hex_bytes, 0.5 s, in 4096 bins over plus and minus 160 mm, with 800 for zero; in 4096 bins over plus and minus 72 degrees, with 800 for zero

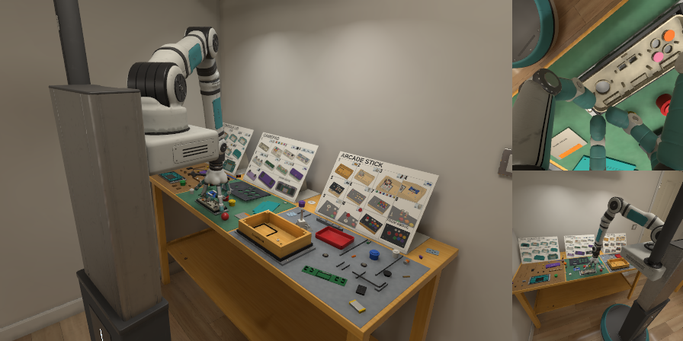R -176 554 1259, -6 100 7, 79 0 61, 18, tips 0 -17 133, 113 -36 129, 10 14 133, -10 14 132, -109 -35 132. Base. Camera 1465, 0 31 95, 100 -1 0

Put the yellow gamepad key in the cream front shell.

80A801806800800800E3380080080080080080080080080080080080080080080090FC44800
